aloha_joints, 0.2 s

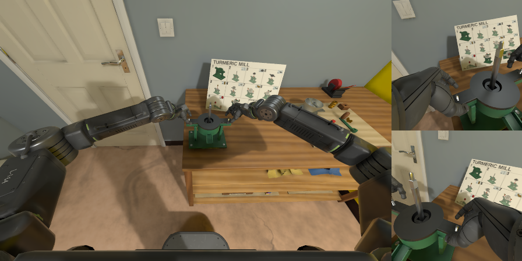R joints 62 53 -68 101 64 -44 58, 591 -148 163, 1 54 -84, 100 2 2, 24, tips 13 14 104, 12 65 106, 5 37 56, -8 35 49, -18 33 45. L joints 71 37 -80 102 45 -51 86, 586 27 163, 4 -52 -85, -100 -3 -2, 25, tips 13 -14 104, 13 -66 106, 6 -37 57, -9 -35 50, -19 -34 45. Torso joints 731. Base. Head 0 49. Camera 138 0 598, 65 0 -76, 0 -100 0
[1.237, 0.653, -1.399, 1.782, 0.786, -0.889, 1.493, 0.31, 0.013, -0.014, 0.104, 0.013, -0.066, 0.106, 0.006, -0.037, 0.057, -0.009, -0.035, 0.050, -0.019, -0.034, 0.045, 1.083, 0.923, -1.187, 1.761, 1.120, -0.768, 1.011, 0.30, 0.013, 0.014, 0.104, 0.012, 0.065, 0.106, 0.005, 0.037, 0.056, -0.008, 0.035, 0.049, -0.018, 0.033, 0.045, 0.731, 0.000, 0.000, 0.000, 0.000, 0.850]

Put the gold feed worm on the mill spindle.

[1.299, 0.759, -1.380, 1.883, 0.870, -0.924, 1.495, 0.31, 0.013, -0.013, 0.104, 0.012, -0.065, 0.106, 0.006, -0.037, 0.061, -0.009, -0.034, 0.052, -0.018, -0.034, 0.047, 1.149, 1.014, -1.179, 1.846, 1.177, -0.813, 1.057, 0.31, 0.013, 0.014, 0.104, 0.013, 0.065, 0.106, 0.005, 0.037, 0.061, -0.008, 0.034, 0.053, -0.018, 0.033, 0.048, 0.731, 0.000, 0.000, 0.000, 0.002, 0.850]
